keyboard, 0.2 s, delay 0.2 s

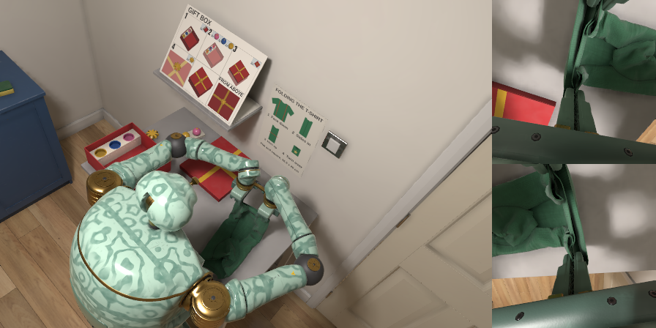R 269 1179 706, -1 100 0, 54 0 84, 3. L 170 1178 770, 0 100 0, -54 -1 -84, 3. Base. Camera 2097, 13 77 63, 99 -16 0

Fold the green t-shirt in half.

R> x2 L> x1 B -5 -1 0.0
